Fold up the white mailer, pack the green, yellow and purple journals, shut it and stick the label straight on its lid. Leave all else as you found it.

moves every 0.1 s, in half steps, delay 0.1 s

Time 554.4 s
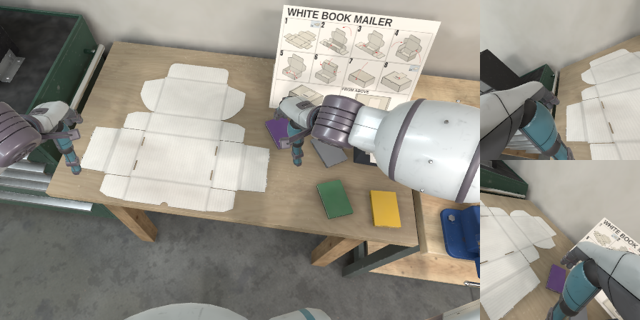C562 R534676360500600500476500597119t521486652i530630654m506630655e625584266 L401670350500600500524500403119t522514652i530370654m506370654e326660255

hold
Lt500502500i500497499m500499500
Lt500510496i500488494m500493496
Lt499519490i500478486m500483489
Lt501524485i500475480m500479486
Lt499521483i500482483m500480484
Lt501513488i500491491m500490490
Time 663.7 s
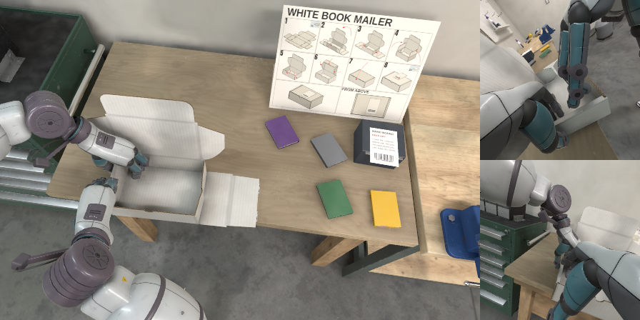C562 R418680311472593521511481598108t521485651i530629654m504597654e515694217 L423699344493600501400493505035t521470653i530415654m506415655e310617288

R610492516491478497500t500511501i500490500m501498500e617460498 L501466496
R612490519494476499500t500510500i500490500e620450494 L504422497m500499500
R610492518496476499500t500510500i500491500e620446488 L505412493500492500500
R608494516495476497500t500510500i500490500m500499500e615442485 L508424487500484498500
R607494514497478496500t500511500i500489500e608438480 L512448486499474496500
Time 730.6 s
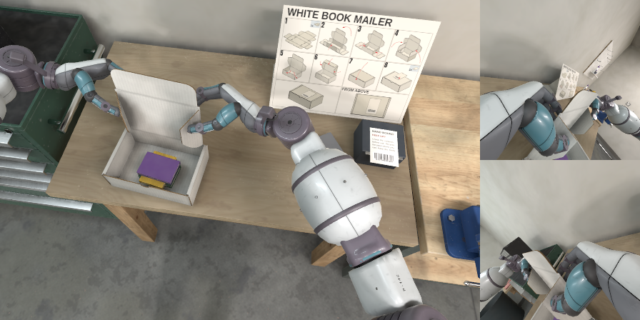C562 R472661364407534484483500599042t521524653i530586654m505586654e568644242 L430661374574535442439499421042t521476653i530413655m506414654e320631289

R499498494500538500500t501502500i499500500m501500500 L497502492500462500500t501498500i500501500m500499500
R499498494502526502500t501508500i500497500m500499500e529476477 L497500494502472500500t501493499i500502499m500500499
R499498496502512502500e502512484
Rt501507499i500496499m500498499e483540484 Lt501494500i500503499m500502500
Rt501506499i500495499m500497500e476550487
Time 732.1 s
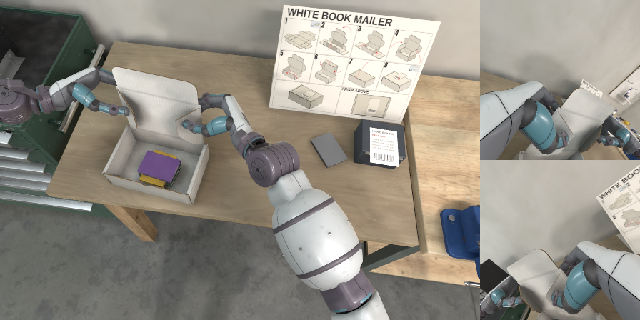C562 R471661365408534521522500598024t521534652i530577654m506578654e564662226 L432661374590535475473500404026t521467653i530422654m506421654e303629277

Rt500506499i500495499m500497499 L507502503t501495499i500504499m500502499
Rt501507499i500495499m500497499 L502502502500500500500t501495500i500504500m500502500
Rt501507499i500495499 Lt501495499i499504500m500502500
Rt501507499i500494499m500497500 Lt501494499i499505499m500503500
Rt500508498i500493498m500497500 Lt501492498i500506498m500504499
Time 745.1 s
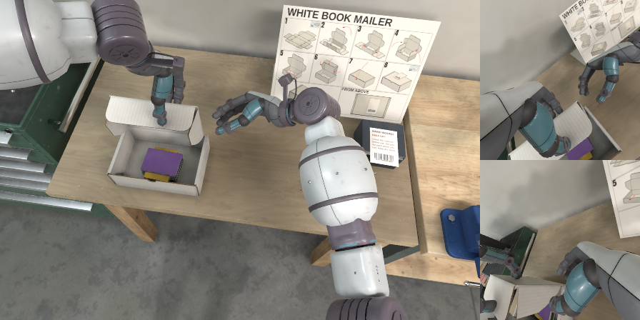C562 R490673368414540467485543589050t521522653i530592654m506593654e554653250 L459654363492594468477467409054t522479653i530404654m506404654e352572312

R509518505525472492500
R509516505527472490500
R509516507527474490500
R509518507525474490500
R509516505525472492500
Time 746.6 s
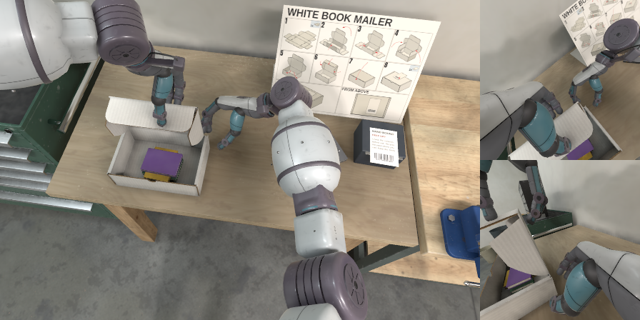C562 R482694371451576458435500576050t522523653i530593654m506593654e538651264 L459654363492594468477467409056t522480654i530404654m506404654e352572312

hold
hold
R500502500
L501506504
R500500500500498500500 L500518502494498501500
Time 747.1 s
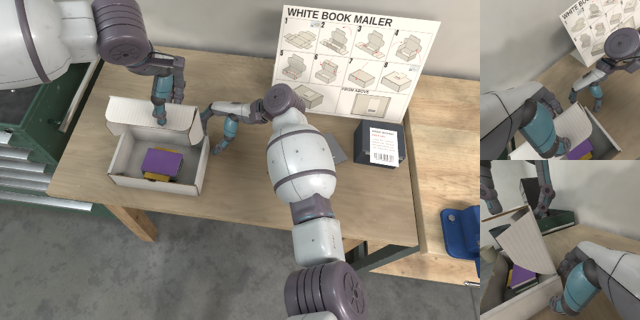C562 R479696368451576458435500576050t522523653i530593654m506593654e539654261 L459654363492594468477467409055t521480653i530404654m506404654e352572312

R500500502500496500500 L500530500492496503500t500497500i500501500m500502500e513510504
R498502502 L498536490500496500500m500501500e498506500
L497532480514498498500t500494500i500503500m500502500
L493526469523500494500t501494500i500503500
L492524463529502494500
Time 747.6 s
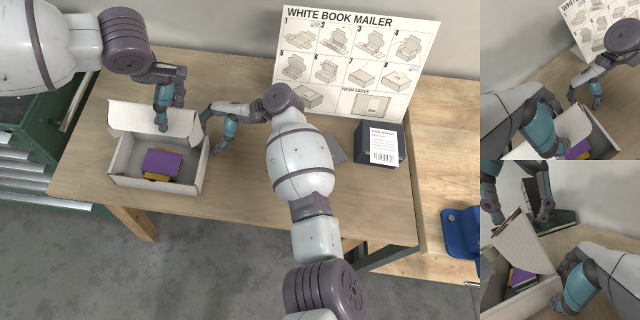C562 R479696368452576457434500575050t522523653i530593654m506593654e538654262 L459660361492594468479467408054t521480653i530406654m506406654e352573312

L492528461531500493500
L495526466529500494500
L497520482517500495500
L499512496
hold
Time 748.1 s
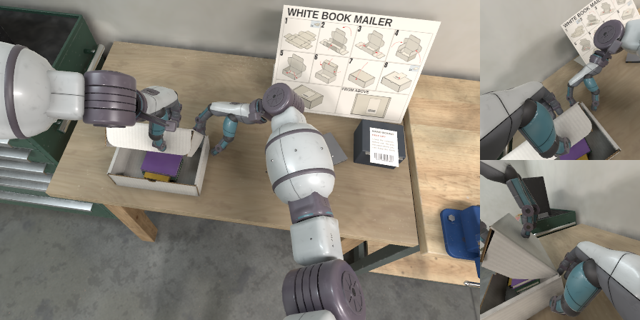C562 R479696368452576457434500575050t522523653i530593654m506593654e538653262 L457664353498600491478490403052t521479653i530408654m506407654e343574310

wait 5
R500502502
hold
hold
hold
R501500504 L497518490516500498500
L494530477531500493500e483522496
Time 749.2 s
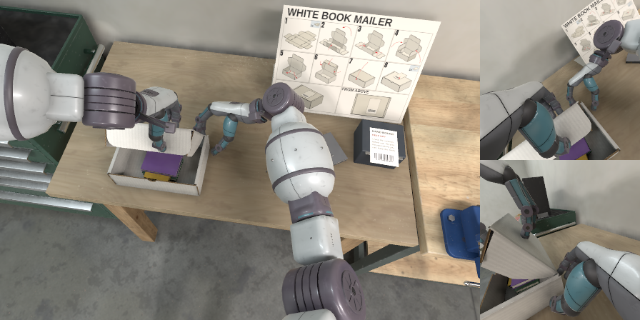C562 R479696368452576457434500575050t522523653i530593654m506593654e538653262 L457664353498600491478490403052t521479653i530408654m506407654e343574310

R498502502 L493538467537500492500e481534497
L493536467539500492500e485544496
L494538471537500492500e489552496
L494540473537500492500e493558497
R500502500 L494542473535500493500i500502500e498562498
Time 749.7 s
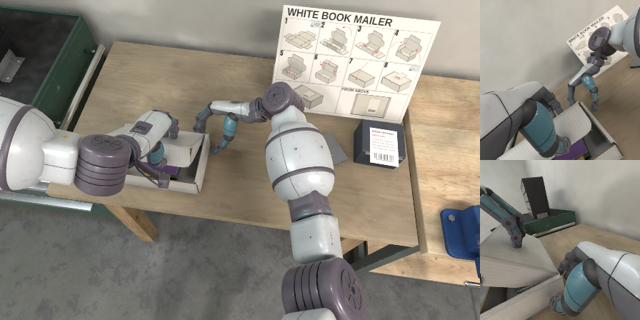C562 R479696369452576457434500575050t522523653i530593654m506593654e538653263 L456671347505598521478522405052t521478653i530406655m506407654e339583309

L494542475533500493500e502562500
L495538479521500495500t500495500i500505500m500502500e504548499
Ri500499500 L496536484506500499500e502530498
L497526496488500504500
L496516501475500506500t500496499i500503499
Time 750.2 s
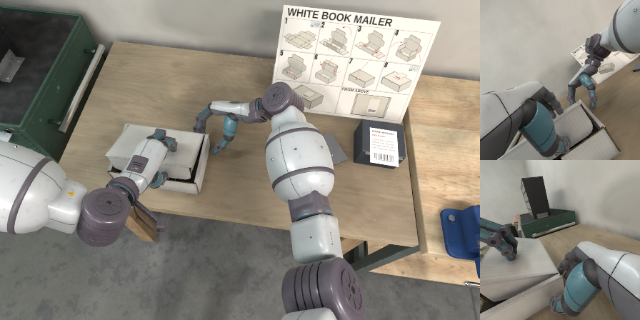C562 R479696369452576457434500575050t522523653i530593655m506593654e538653263 L455680341510590542480543412051t522478653i530407655m506406655e339596308

L487510492479500505500t500499500i500499500m501500500e488478498
L477508481486500502500t500501500i500497500m500499500e481486495
L478510473484500502500e481488495
L486512472477500506500
L492514477473500506500
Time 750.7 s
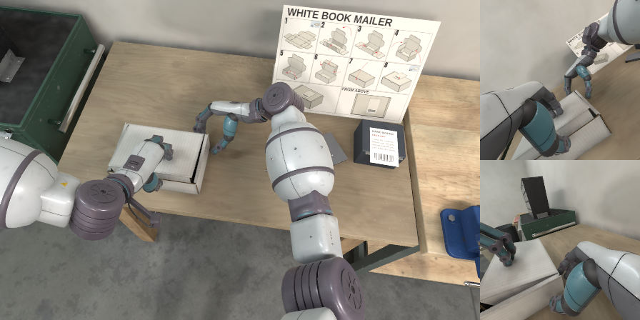C562 R479696369452576457434500575050t522523653i530593655m506593654e538653263 L451684336506597525478525406053t522478653i530406655m506404655e335592307

L497518482473500506500
L500520490479500505500
L502518498486500504500
L500514500e507496503
hold
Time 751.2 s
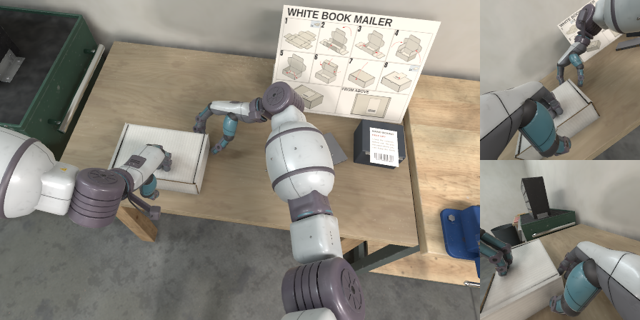C562 R479696369452576457434500575050t522523653i530593655m506593654e538653263 L450687333502600508477508403053t522478653i530406654m506405654e336590308

hold
hold
R529478516 L498488500t500504500i501495501m500497501
R559456527 L495462505
R579436516 L482444531496506501500t500503500i500496500e472450488
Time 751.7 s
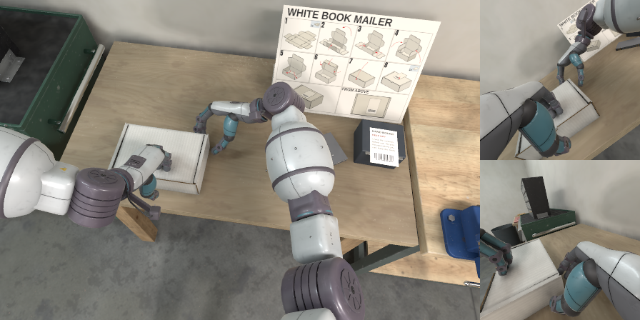C562 R481695369452576457434500575050t522523653i530593655m506593654e538652264 L450686332502600508477508403055t522479653i530404655m506404655e336589308

R582440494 L465446550496512501500i499500500m500499500e454442479
R582444481 L451454566496514501500i499501499m500500499
R574442483500498500500 L447458575496516501500
R547462491 L443458579496516501500e449458469
R516492498 L447464575496516501500e460460474
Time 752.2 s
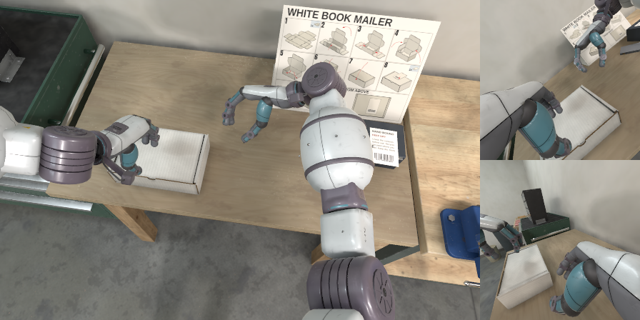C562 R502678369452577458434499575050t522523653i530593655m506593654e548644263 L441673345501600505467505406060t521482653i530402654m506402654e324578302

L467478548
L487494518
hold
hold
hold
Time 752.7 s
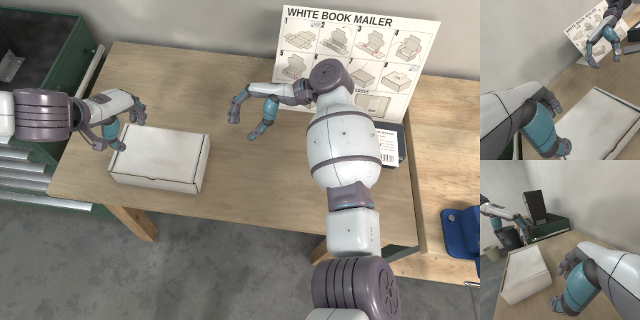C562 R504677369452577457433500574050t522523653i530593655m506593654e549643263 L433668356501600503461503408060t521482653i530402654m506402654e318572299

R500502500
hold
L498502498
hold
hold
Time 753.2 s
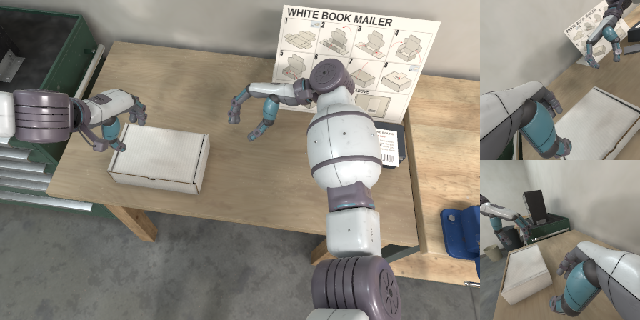C562 R504677369452576457433500574050t522523653i530593655m506593654e549643263 L433668356501600503461503408060t521482653i530402654m506402654e318572298

L500502500
hold
Rt500499500i500502500m500499500
Rt499491501i498511502m500489496
Rt499478502i495524502m501473476
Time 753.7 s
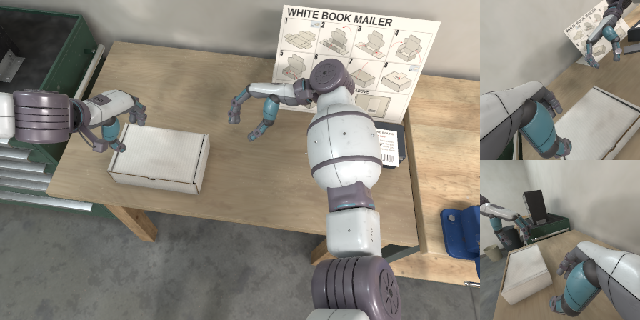C562 R504677369452576457433500574050t521523653i530594655m506592654e549643263 L433668356501600503461503408060t521482653i530402654m506402654e318572298

Rt500471500i493527499m502465453
R500500500t501473497i494523496m503475447
Ri497514496m502491467
Rm501499487
Rm500499496
